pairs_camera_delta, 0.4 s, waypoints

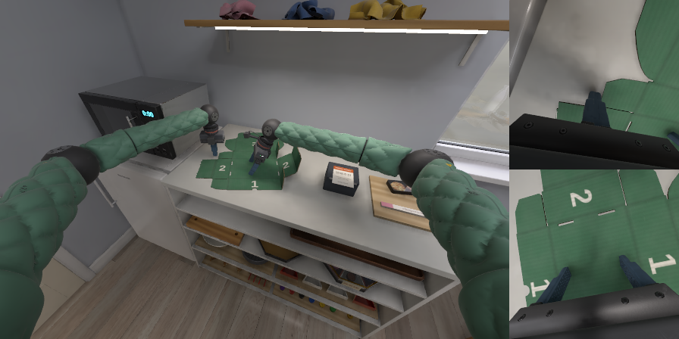R -15 -17 891, -42 71 57, 0 -62 78, 89. L -204 -83 970, 0 78 62, 100 0 0, 0. Base. Head 0 38. Camera 561, 0 -78 -62

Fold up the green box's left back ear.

R: position x=-1 y=+10 z=+6 rotation rx=+0.0 ry=+0.0 rz=+0.0 grip=+1 | L: position x=+9 y=+7 z=+5 rotation rx=+0.1 ry=-0.1 rz=+0.0 grip=+1 | head pan=-0.1 tilt=+0.2
